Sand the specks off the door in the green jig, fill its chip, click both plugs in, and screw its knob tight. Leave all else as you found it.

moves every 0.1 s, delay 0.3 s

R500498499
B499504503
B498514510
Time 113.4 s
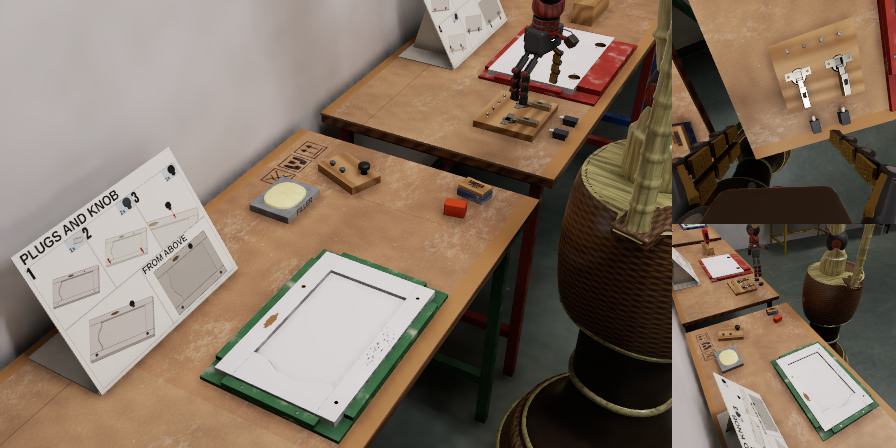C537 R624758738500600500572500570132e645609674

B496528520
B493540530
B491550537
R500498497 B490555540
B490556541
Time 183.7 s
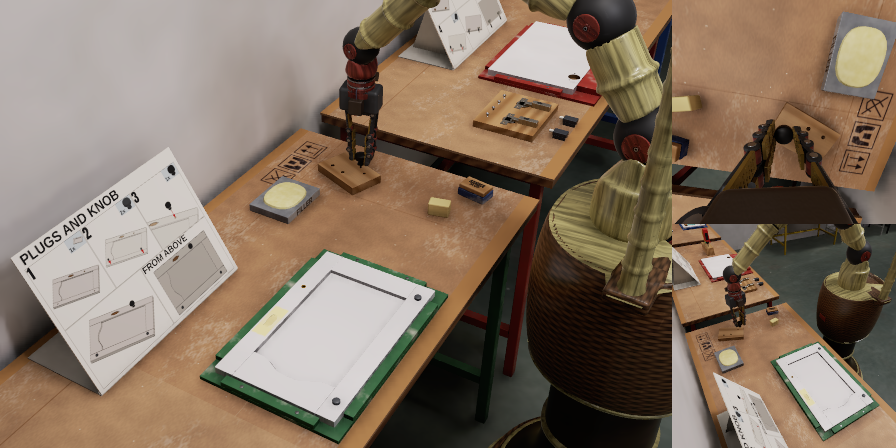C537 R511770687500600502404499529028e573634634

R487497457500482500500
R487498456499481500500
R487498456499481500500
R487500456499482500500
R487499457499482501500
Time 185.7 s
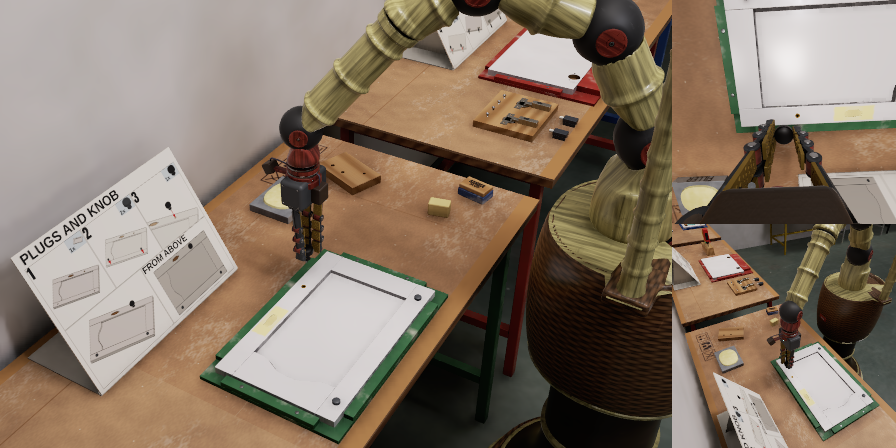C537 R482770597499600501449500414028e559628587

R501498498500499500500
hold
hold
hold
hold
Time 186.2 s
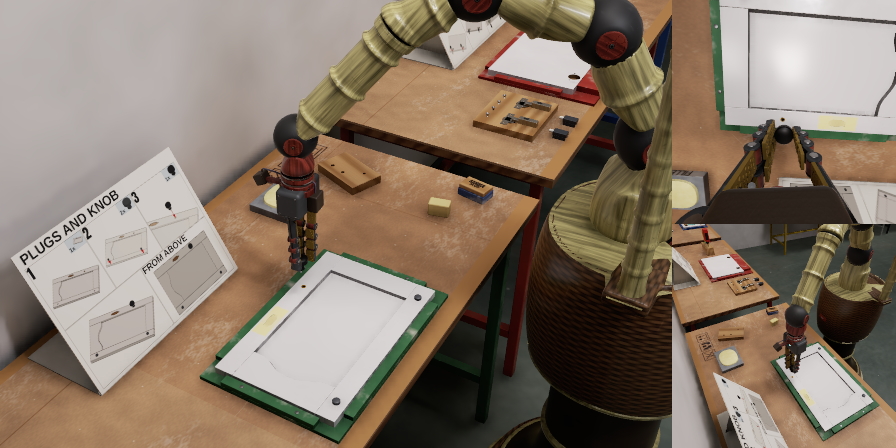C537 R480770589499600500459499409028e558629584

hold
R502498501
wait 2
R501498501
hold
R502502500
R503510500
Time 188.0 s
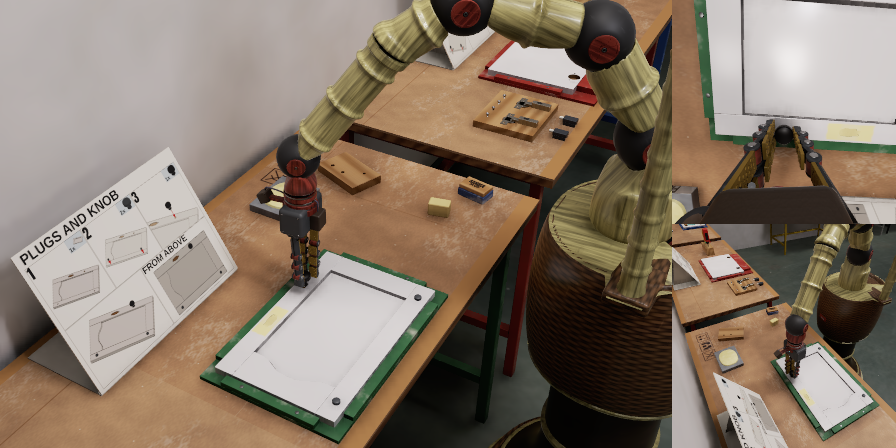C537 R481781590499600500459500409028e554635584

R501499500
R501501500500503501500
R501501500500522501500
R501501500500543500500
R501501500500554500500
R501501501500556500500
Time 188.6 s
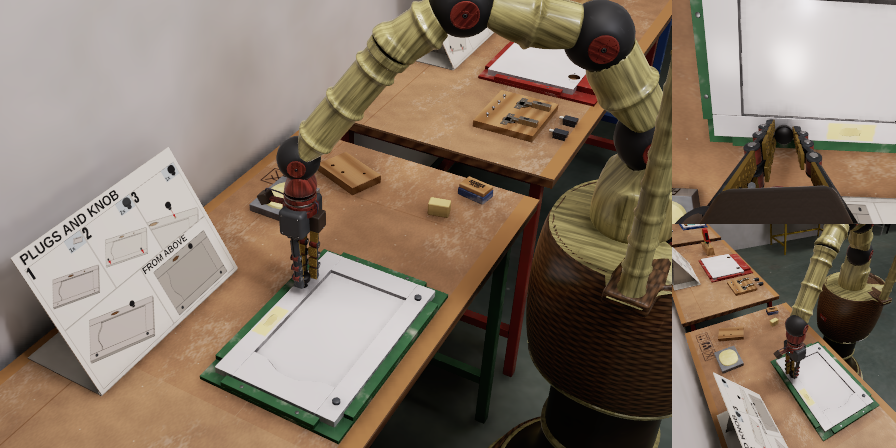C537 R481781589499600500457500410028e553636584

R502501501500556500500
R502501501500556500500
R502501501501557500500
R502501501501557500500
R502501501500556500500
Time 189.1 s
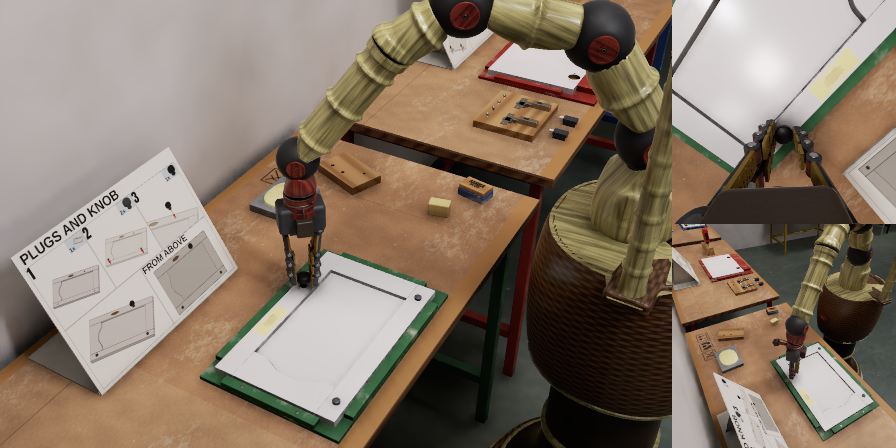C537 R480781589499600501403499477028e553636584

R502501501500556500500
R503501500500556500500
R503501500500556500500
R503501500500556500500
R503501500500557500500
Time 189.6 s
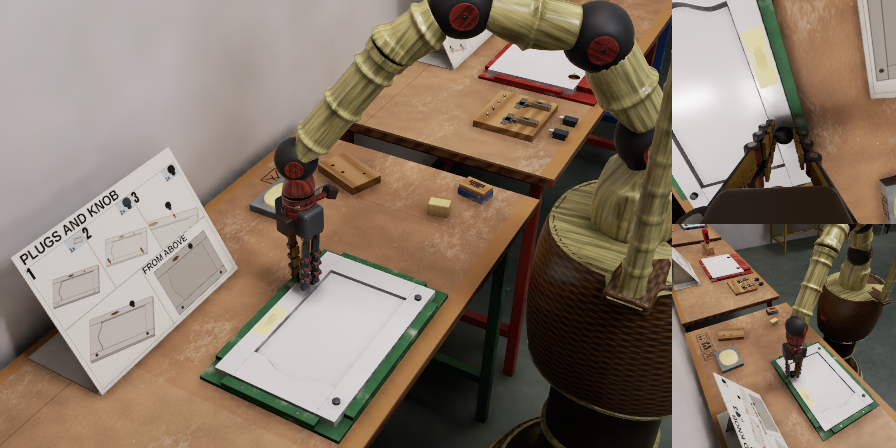C537 R480781589500600501430499571028e553636584

R503501500500557499500
R503501500500556499500
R503501499500556500500
R503501499501556500500
R503501499500556500500
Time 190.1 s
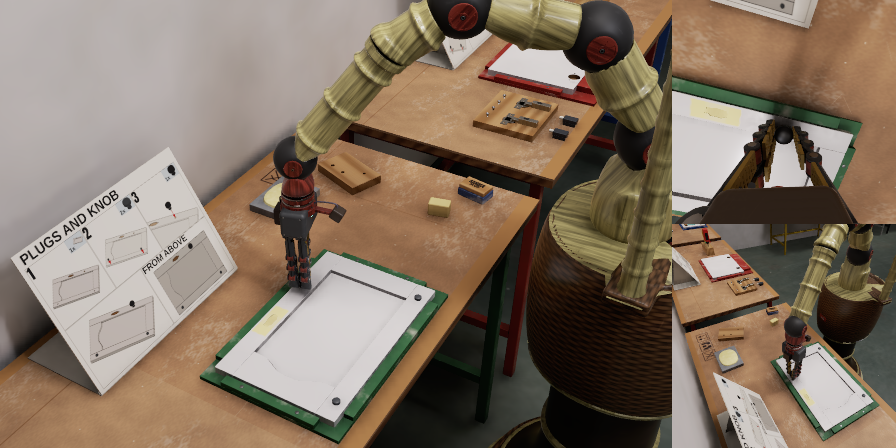C537 R480781590501600500524500597028e552637584

R502501499500556500500
R502501499500557499500
R502501499500557500500
R502501499500556500500
R502501499500556500500
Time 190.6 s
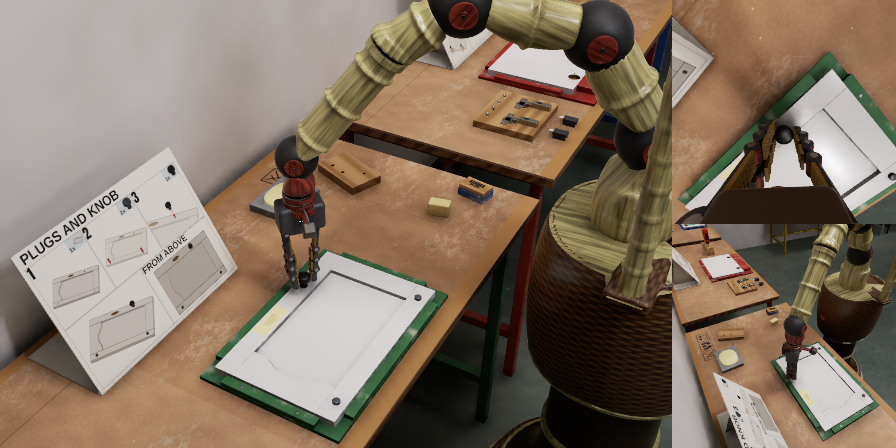C537 R480781590500600499598500521028e553636584

R502501499500556500500
R501501499500556500510
R501501499500556500500
R501501499500553500500
R501501499500534500500
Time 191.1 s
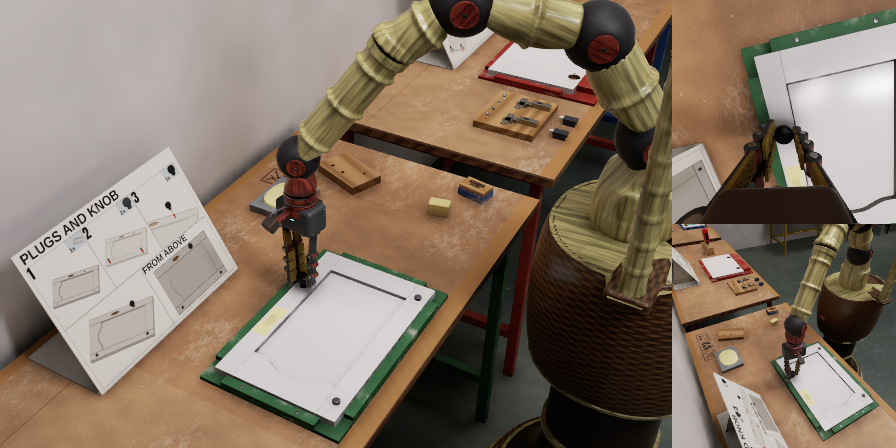C537 R481781590499600499576500435028e553636585

hold
R502497501500502500500
hold
hold
hold
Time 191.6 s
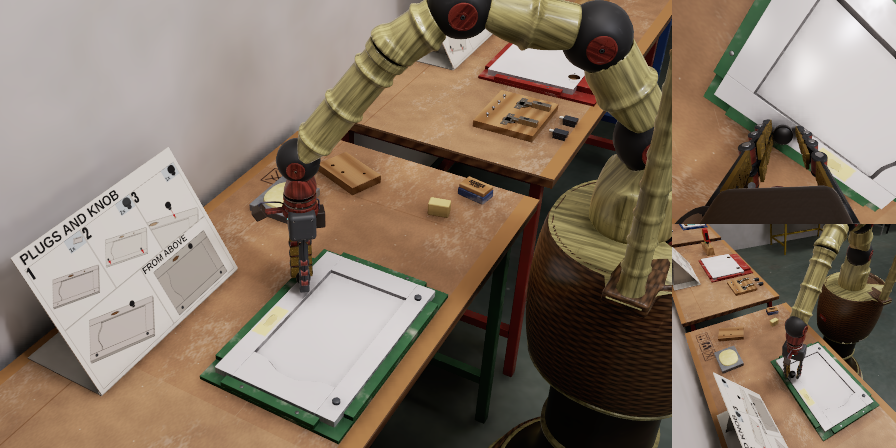C537 R480782589499600500515500401038e553636584

hold
R501498500500477500500
R501498500500454500500
R501498500500444500500
R502498500499443500500
R502498500499443500500
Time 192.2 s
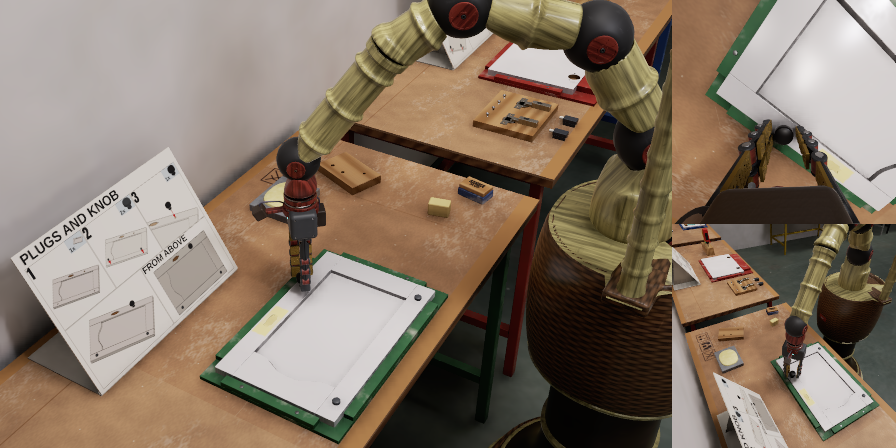C537 R481782590499600499527500404038e553636584

R501498501499444500500
R501498500500444500500
R502498500500443500500
R502498500499443500500
R502498501499444500500
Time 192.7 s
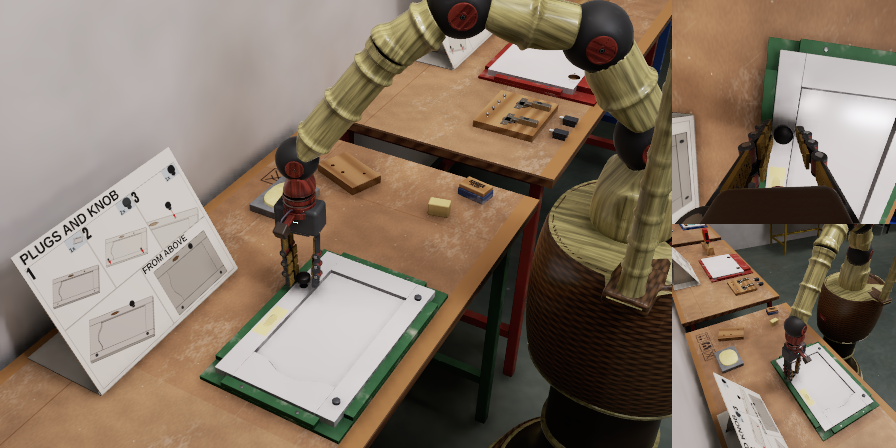C537 R481782589500600499597499474038e553637585

R501498501499444501500
R501498500500443501500
R501498500500443500500
R502499500500444500500
R501499500499444500500
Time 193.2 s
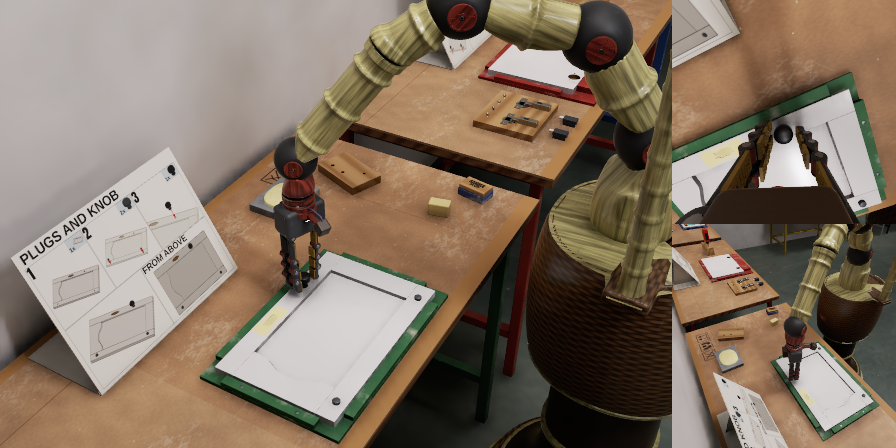C537 R481782590501600499572500570038e552637584

R501498500500443500500
R501498500500443500500
R502498500500444500500
R502498501499444500500
R501498501499443500500
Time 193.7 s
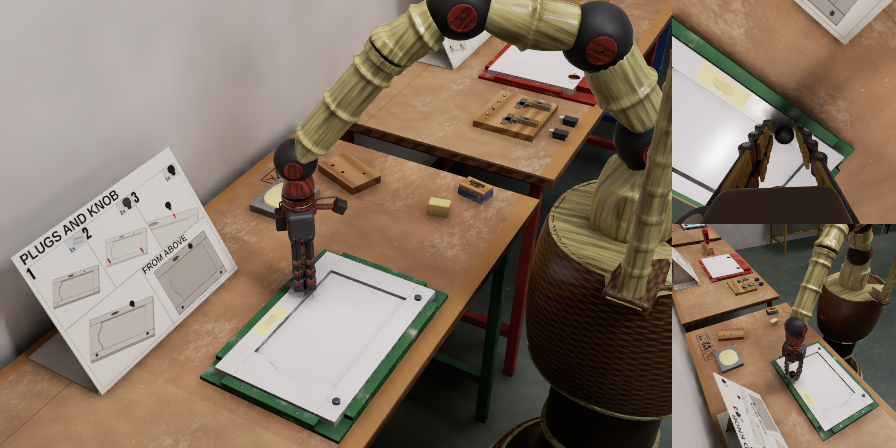C537 R481782590501600501476500597038e552637584

R501498501499443501500
R501498500500444501500
R501498500500444501500
R501498500500443500500
R501498500500443500500
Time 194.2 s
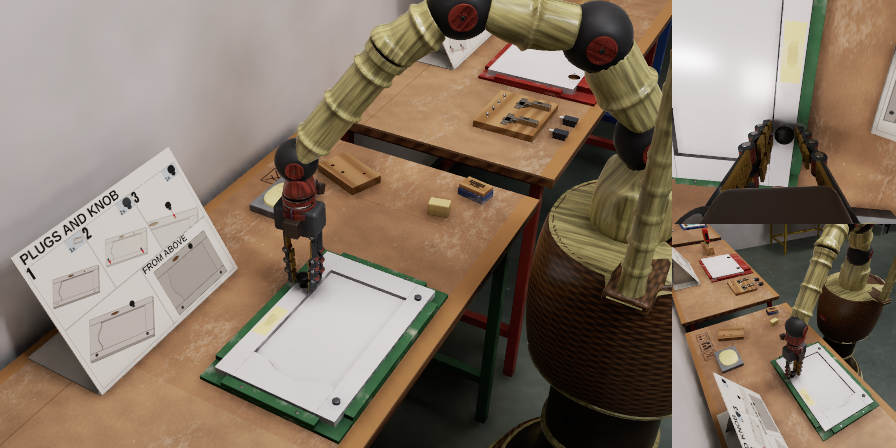C537 R481782590500600501404500528038e553637584

R501498500499444500481
R501498500499444500500
R501498500500447500500
R501498500500466501500
hold
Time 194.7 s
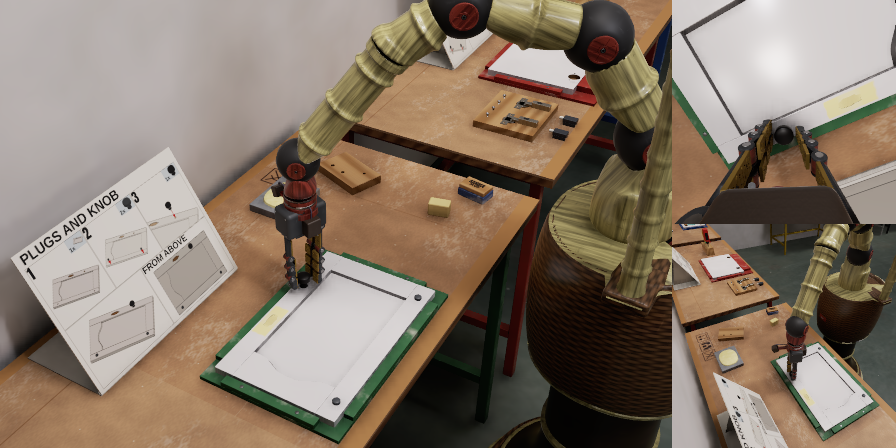C537 R481782589499600500427500432038e553636584

hold
R502498500500500500500
hold
hold
R502498500500523500500
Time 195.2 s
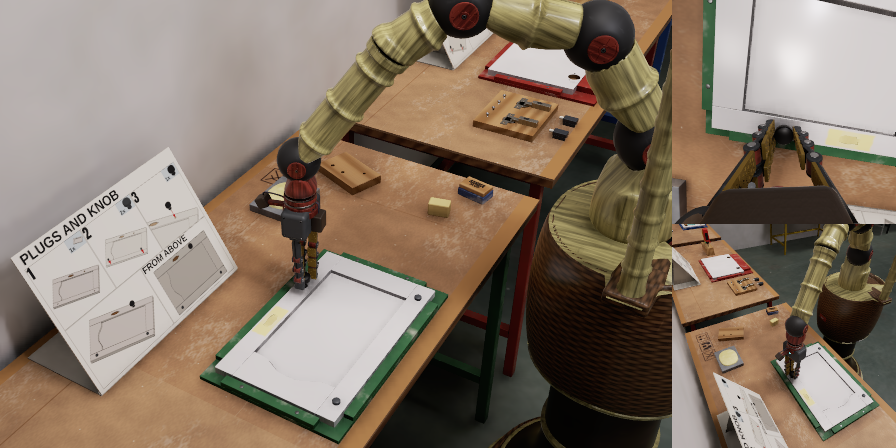C537 R480782590499600500469500405029e553636584

R502498500500546500500
R502498500500556500500
R502498500500557500500
R502498500500557499500
R502498500500557499500
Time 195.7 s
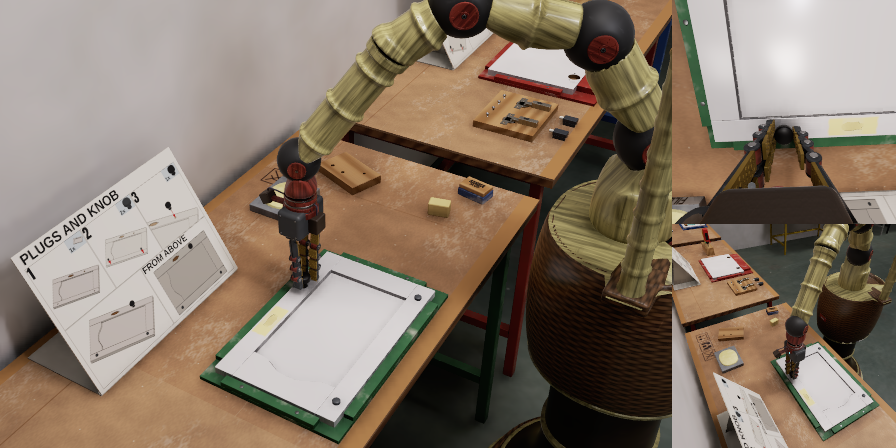C537 R480782590499600500441499420028e553636584

R502498500500557500500
R502498500500556499500
R502498500500556499500
R502498500500557499500
R502498500500557499500
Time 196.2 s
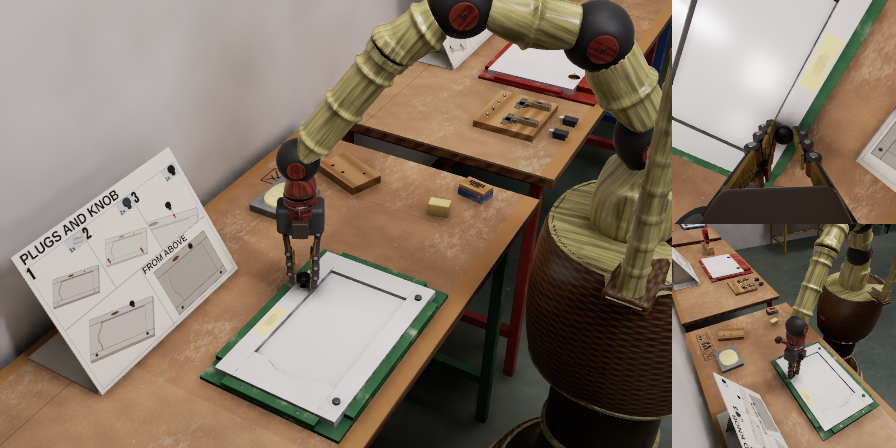C537 R480782590499600501401499511028e553636584

R502498500500557500500
R502498500500557500500
R502498500500557499500
R502498500500557499500
R502498500500557500500
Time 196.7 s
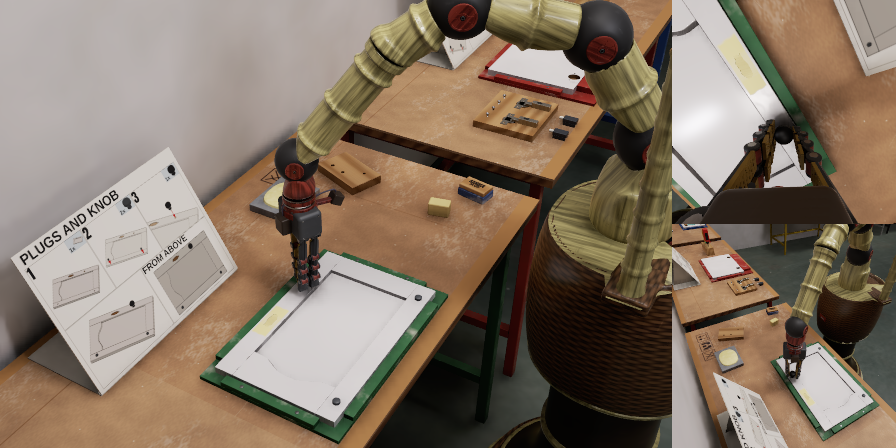C537 R481782590500600501459499591028e553636584

R502498500501556500500
R501498500501556500500
R501498500500557500500
R501498500500557500500
R501498500501557499500
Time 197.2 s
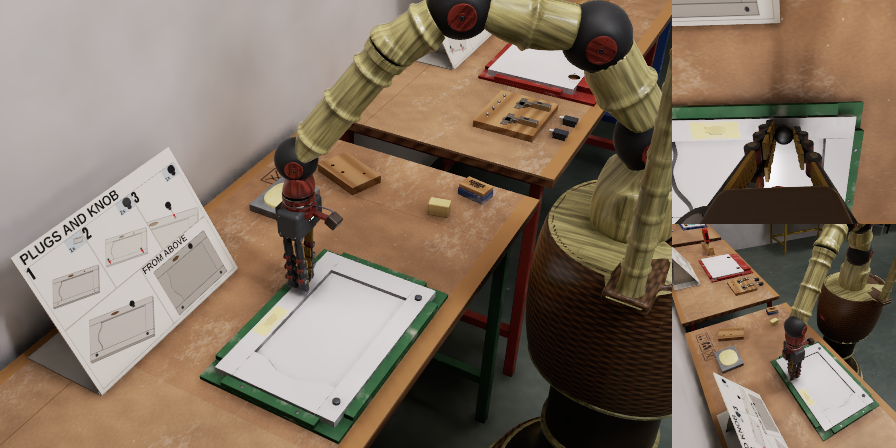C537 R481782590501600500549500587028e553637584

R501498500500557499500
R501498500500556500500
R501498500500556500500
R501498500500557500500
R501498500501557500511
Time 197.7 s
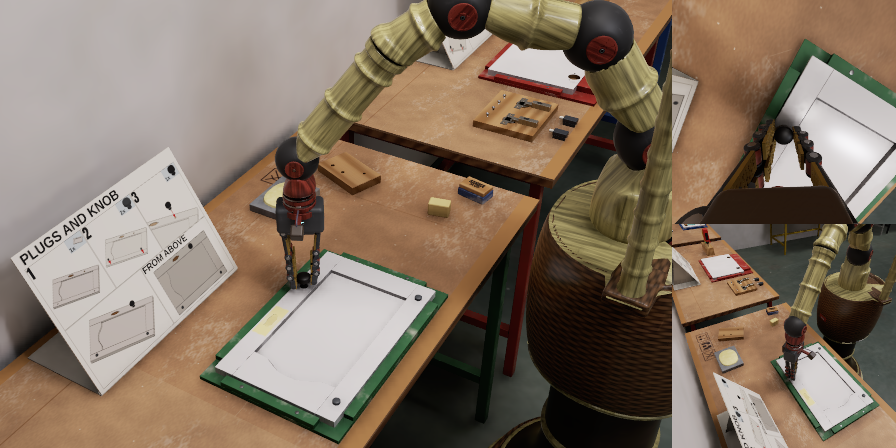C537 R481782590500600499600500491028e553637585

R501498500501557499500
R501497500500553500500
R501497500500534500500
hold
hold
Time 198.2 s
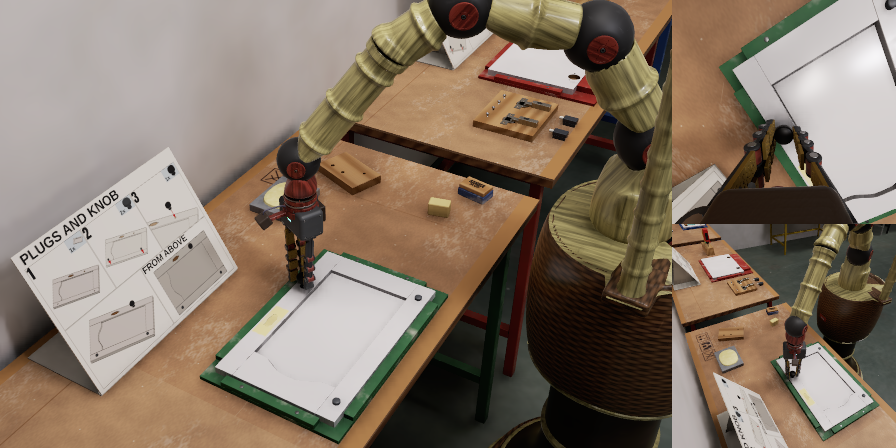C537 R481782590499600499543500410028e553636584

hold
hold
hold
R502499500500477500500
R502499500500454500500
R501498500499444500500
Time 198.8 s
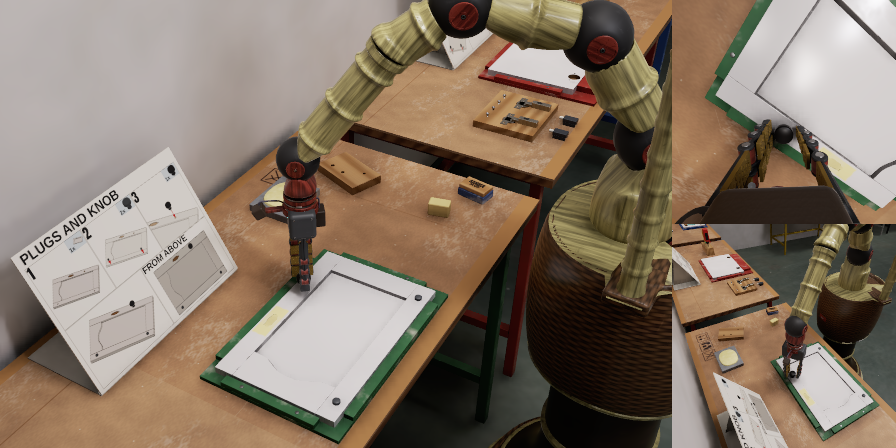C537 R481782589499600499515500401039e553636584

R501498500499444501500
R501498501499443501500
R502498501500443500500
R501498500500444500500
R502498500500444500500
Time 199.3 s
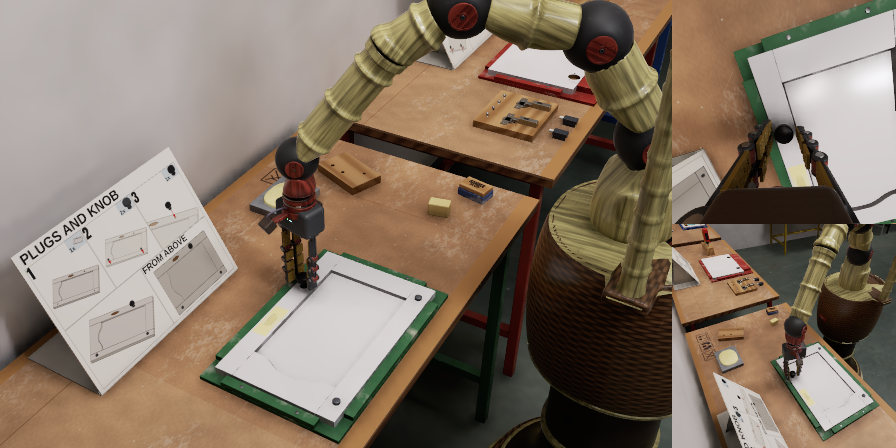C537 R480782589500600499577500437039e553636584

R502498500499443500500
R502498500499443500500
R501498500500443500500
R501498500500443500500
R501498500500444500500
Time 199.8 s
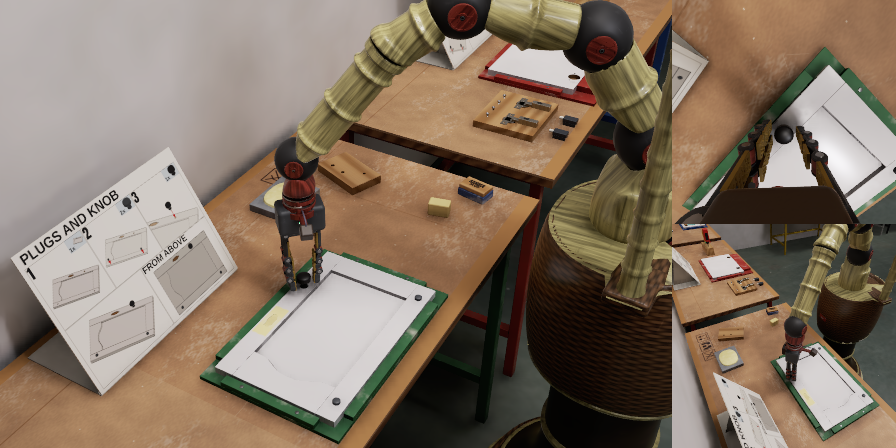C537 R481782589501600499597500525039e553637584

R501498501499444500500
R501498501499444500500
R501498501499443501500
R502498500500443501500
R502498500500444500500
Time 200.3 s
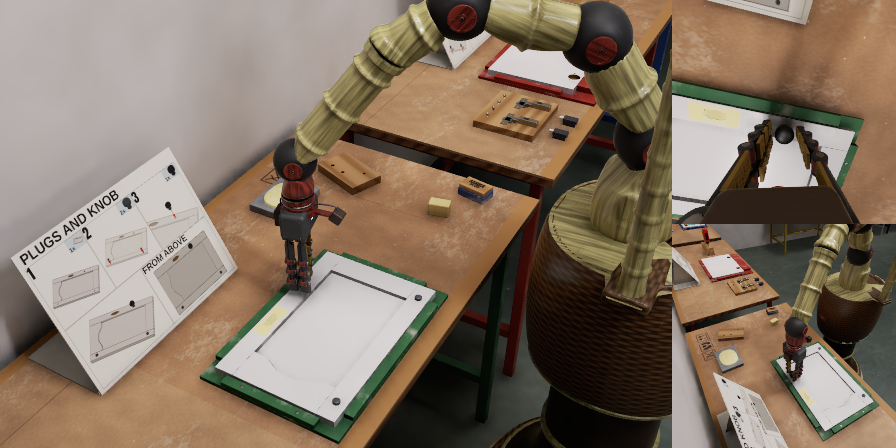C537 R481782589501600500528499596039e552637584

R502498500500444500500
R501498500500443500500
R501498500500443500500
R501498500499444500500
R501498500499444500500
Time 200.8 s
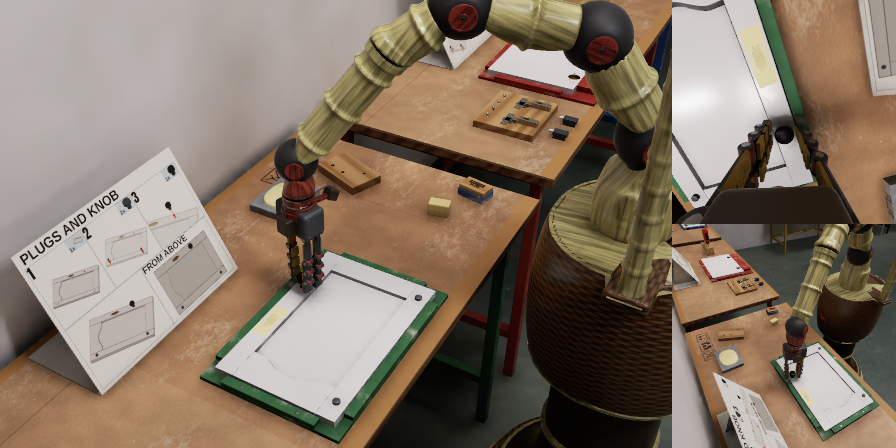C537 R481782590501600501424500565039e553637584

R501498501499443501500
R501498500500443501500
R501498500500444500480
R501498500500444500500
R501499501499447500500
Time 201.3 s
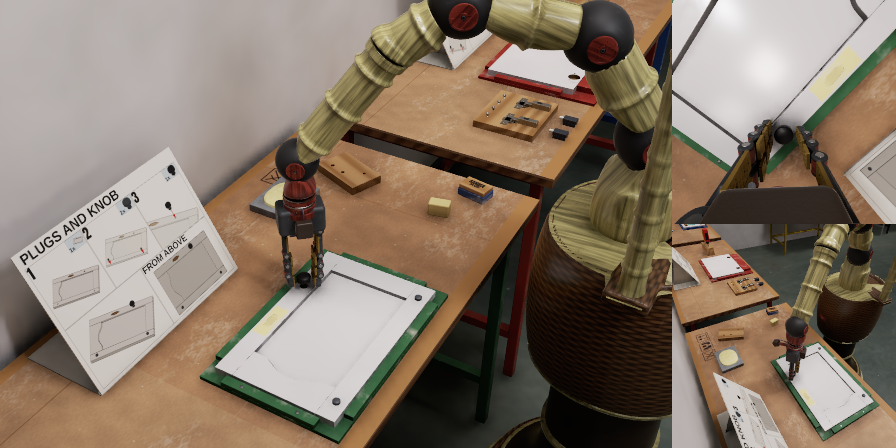C537 R481782589500600501403500478039e553636584

R502499500499466500500
hold
R501497500500498501500
hold
hold
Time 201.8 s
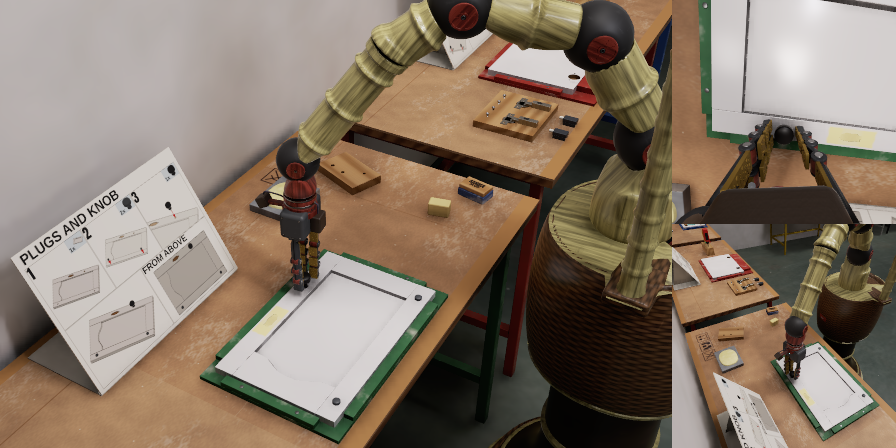C537 R481782590499600500467500406034e553636584

hold
R501497500500500500500
R501497500500504500500
R501497500500523500500
R501497500500544500500
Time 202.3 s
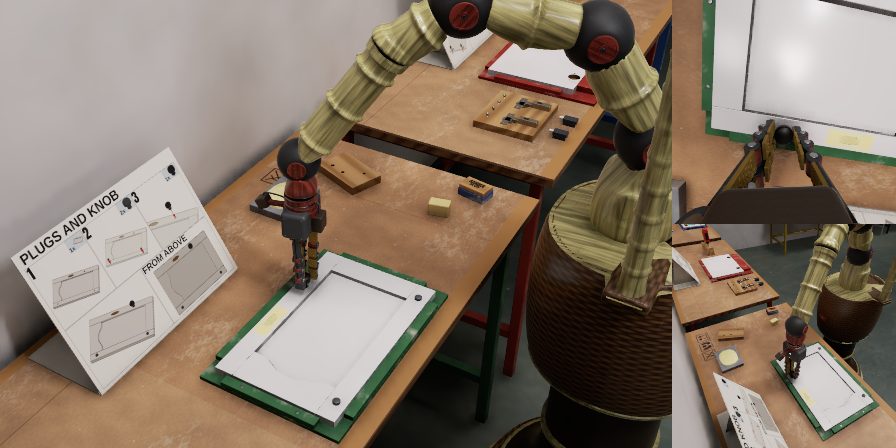C537 R481782590499600500469500405028e553636584

R501497500500554500500
R501497500501556500500
R501497500501557500500
R501497500500557500500
R502497500500557500500
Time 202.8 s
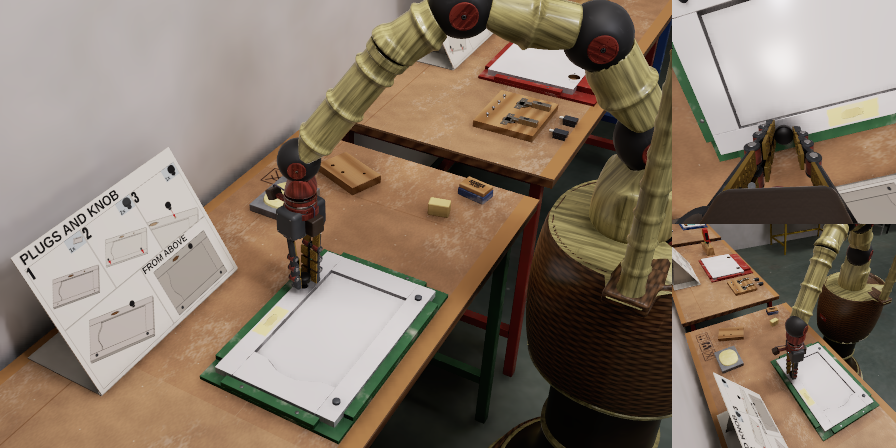C537 R481782589499600500425499434028e553636584

R502497500500557499500
R502497500500557499500
R502497500500557500500
R502497500500556500500
R502497500500556500500
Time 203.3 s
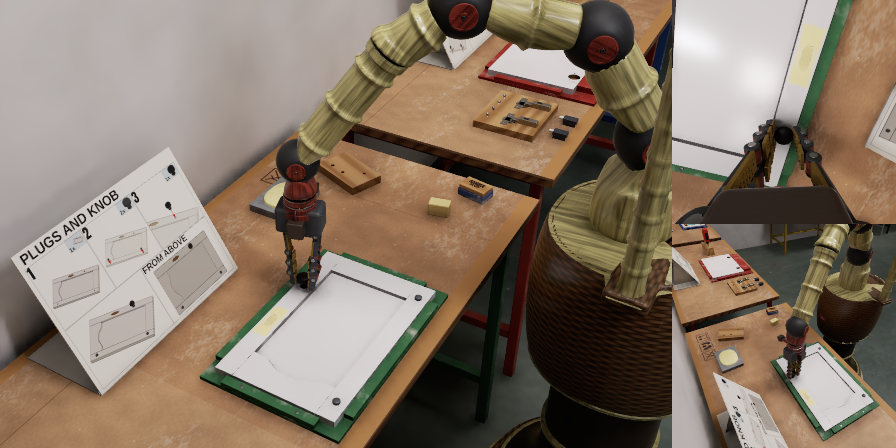C537 R480782589500600501405499531028e553636584

R502497500500557500500
R502497500500557500500
R502497500500557499500
R502497500500557499500
R502497500500557500500
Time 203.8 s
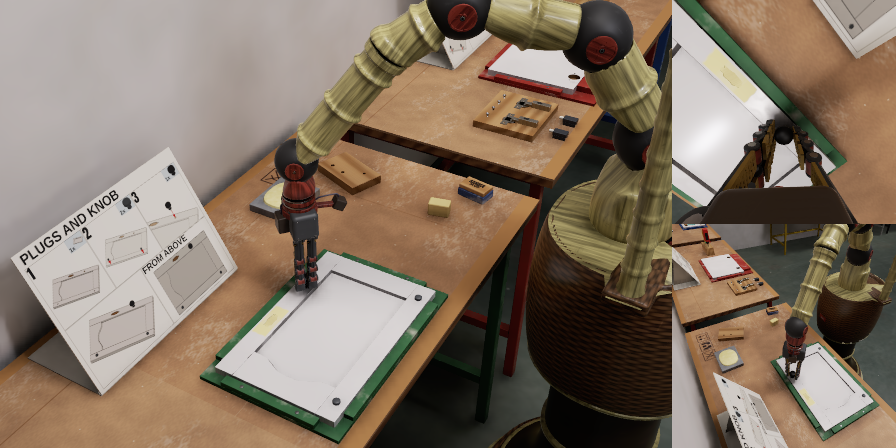C537 R480782590500600501479499598027e553637584

R502497500501557500500
R502497500501556500500
R502497500501556500500
R501497500500557499500
R501497500500557499500
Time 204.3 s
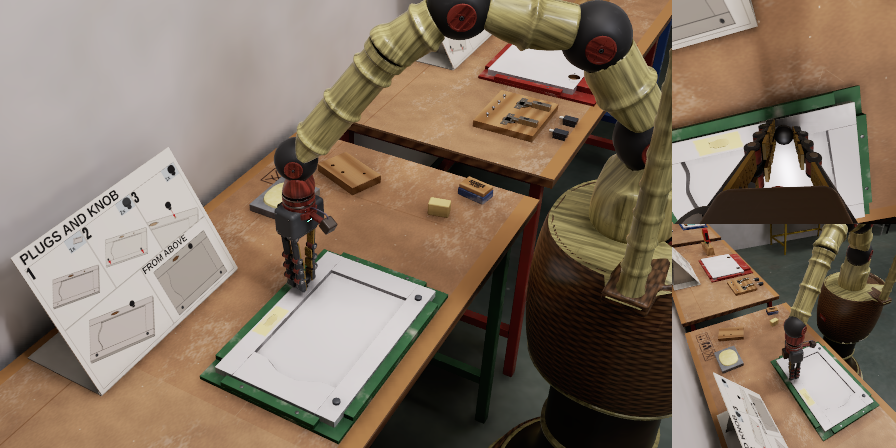C537 R481782590501600499574500568027e553637584

R501497500501557500500
R501497500501556499500
R501497500500556499500
R501497500500557500511
R501497500500557500500
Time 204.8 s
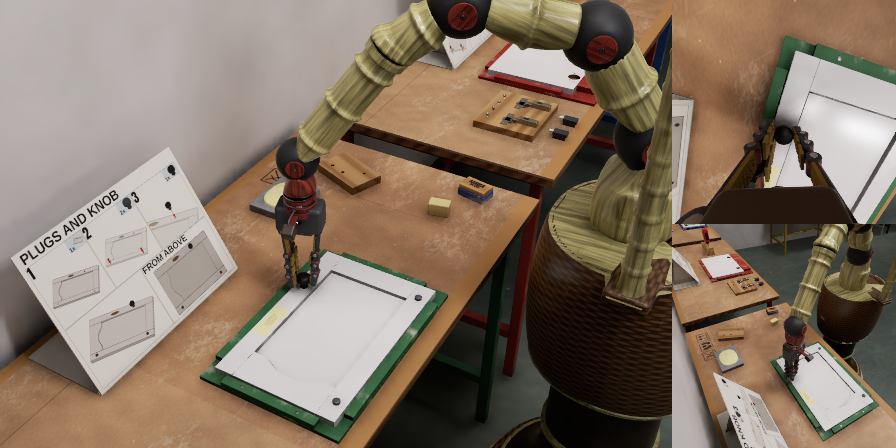C537 R481782590500600499596500471028e553637585

R501497500500553500500
R501497500500534500500
R501497500500513500500
hold
hold
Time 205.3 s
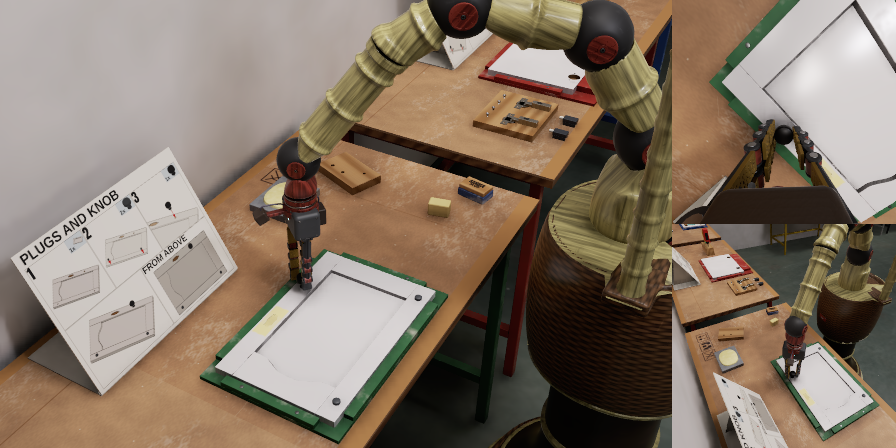C537 R481782589499600499525500403028e553636584

hold
hold
R502498500500477500500
R502498500500454500500
R501498500500444500500
R501498500499443500500
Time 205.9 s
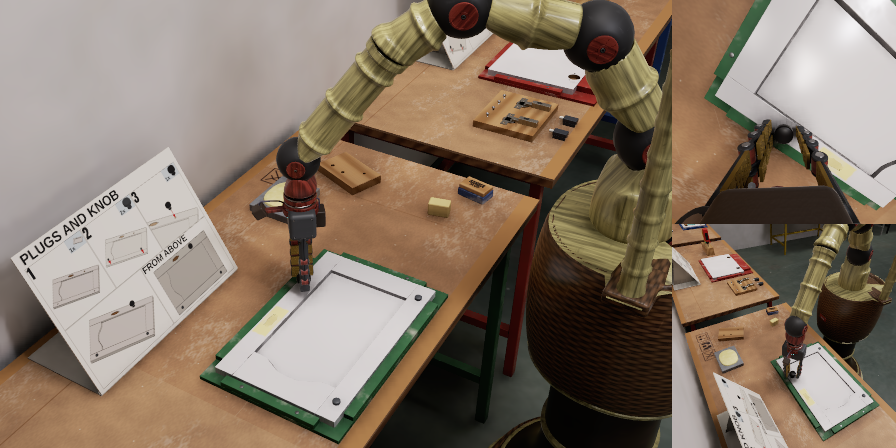C537 R480782589499600499514499401039e553636584

R501498500499443500500
R502498501499443500500
R502498501500443500500
R502498500500444501500
R502498500499444500500
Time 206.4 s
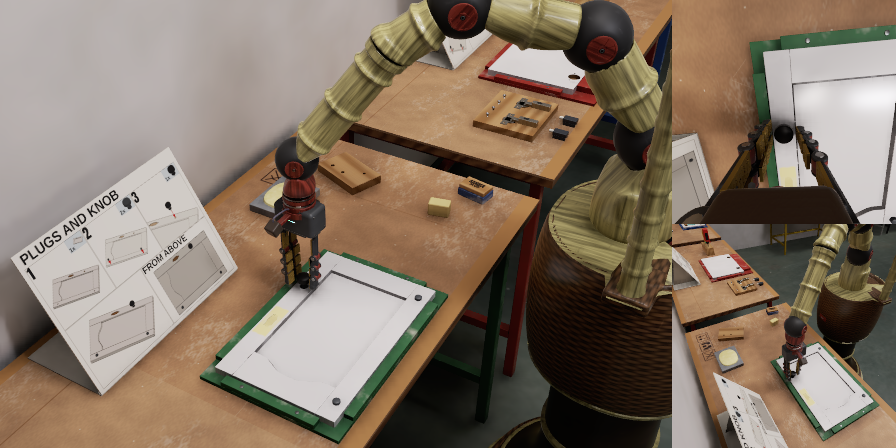C537 R480782589500600499583499445039e553637584

R502498500499443500500
R501498501500443500500
R501498500500443500500
R501498500499444500500
R501498500499444500500
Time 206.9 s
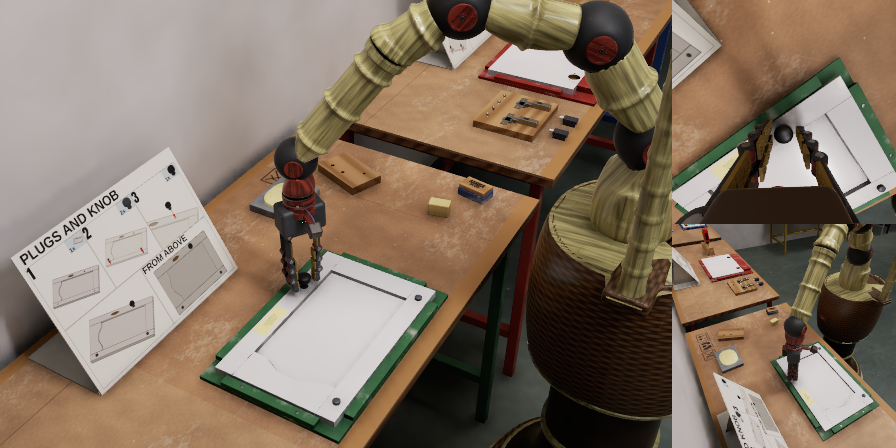C537 R481782589501600499585499553039e553637584

R501498501500443501500
R501498500500443501500
R502498500500444500500
R501498500500444500500
R501498501499443500500
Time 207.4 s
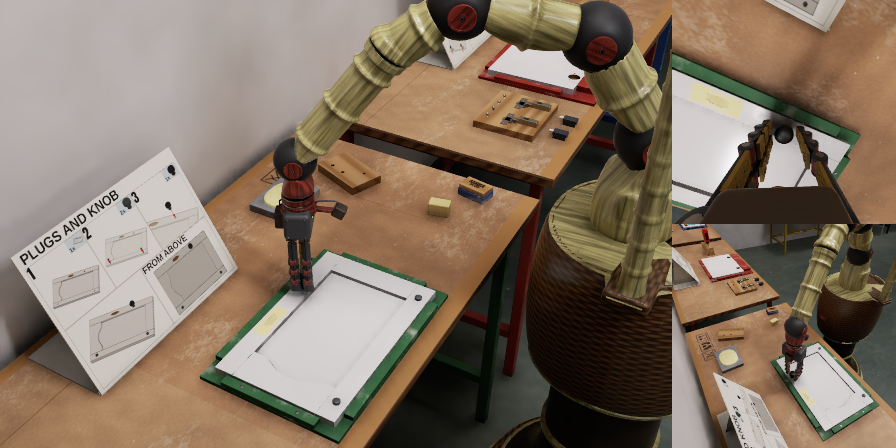C537 R481782590501600500497500600039e553637584

R501498501499443500500
R502499501500444500500
R502499500500444501500
R501498499500443500500
R501497500500443500500
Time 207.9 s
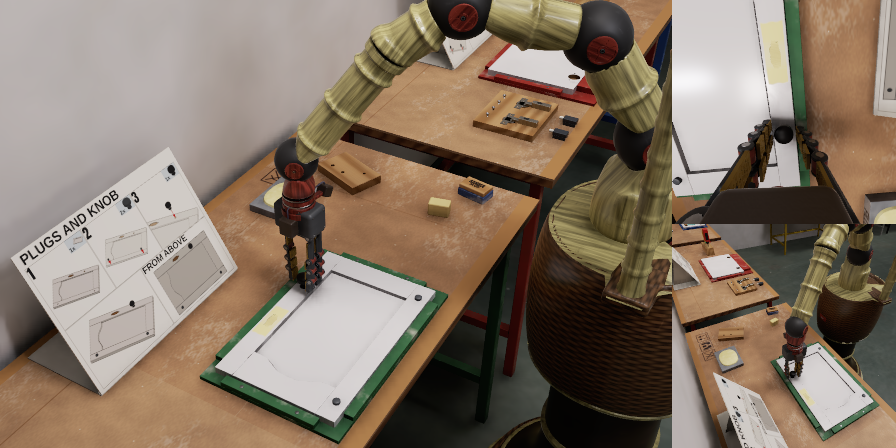C537 R481782590500600501412500548039e553637584

R501498500499443500500
R501498501499444500480
R501498501499444501500
R501498500499447501500
R502498499500466500500
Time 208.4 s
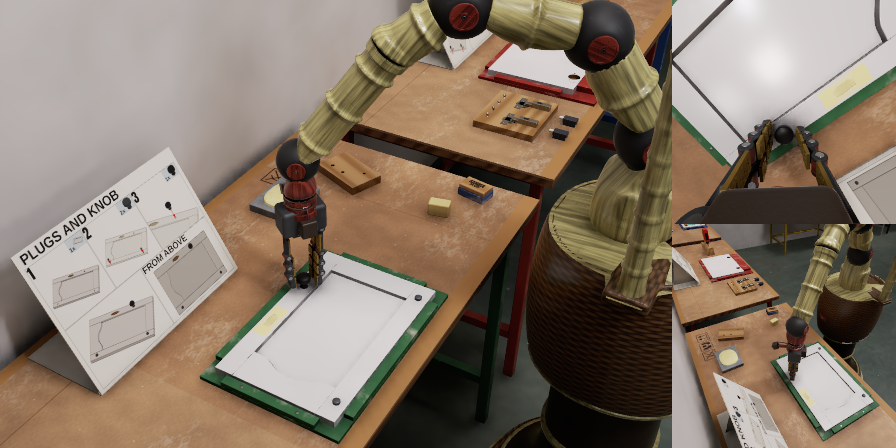C537 R481782589500600501414500449039e553636584

R501498500500487500500
hold
hold
hold
hold
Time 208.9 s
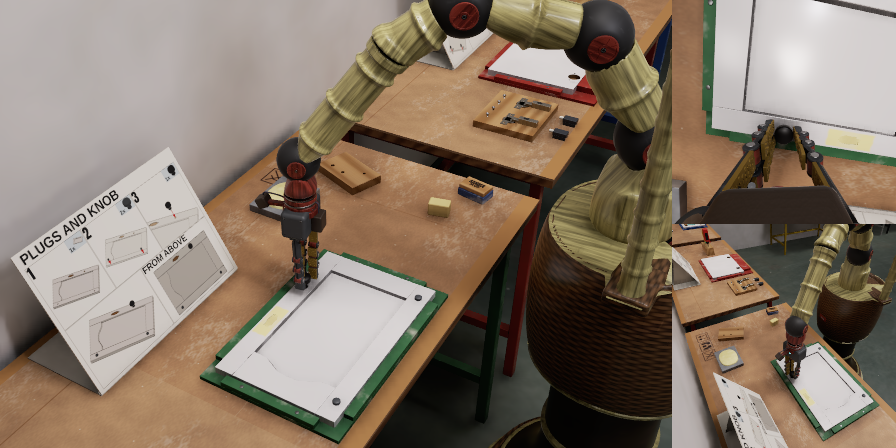C537 R481782589499600500469500405030e553636584

R501498500500523500500
R501498500501546500500
R501498500501556500500
R501498501501557500500
R501498501501557500500
